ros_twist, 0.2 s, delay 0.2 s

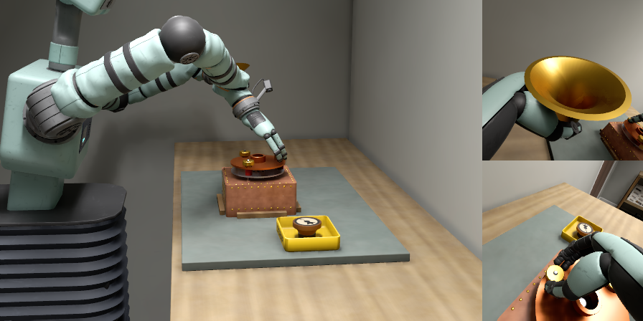R 568 -122 982, 44 17 -88, 17 -98 -10, 25, tips 13 21 104, 20 58 105, 6 59 104. L 497 303 1079, 0 -95 -31, -100 0 0, 27, tips 13 -19 105, 20 -58 105, 6 -60 105. Base. Camera 349 -1661 1363, 8 97 -25, 100 -9 -1

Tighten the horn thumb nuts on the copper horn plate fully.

right_twist: {linear: {x: 0.000, y: 0.000, z: 0.000}, angular: {x: 0.02, y: -0.02, z: -0.04}}
right_gripper: {position: 0.020}
right_thumb: {thumb_x: 0.002, thumb_y: 0.017, thumb_z: -0.004}
right_index: {index_x: 0.003, index_y: 0.006, index_z: 0.000}
right_middle: {middle_x: -0.001, middle_y: -0.008, middle_z: 0.000}
left_twist: {linear: {x: 0.000, y: 0.000, z: 0.000}, angular: {x: 0.00, y: 0.00, z: 0.00}}
left_gripper: {position: 0.012}
left_thumb: {thumb_x: 0.000, thumb_y: 0.000, thumb_z: 0.000}
left_index: {index_x: 0.000, index_y: 0.000, index_z: 0.000}
left_middle: {middle_x: 0.000, middle_y: 0.000, middle_z: 0.000}
cmd_vel: {linear: {x: 0.000, y: 0.000}, angular: {z: 0.00}}
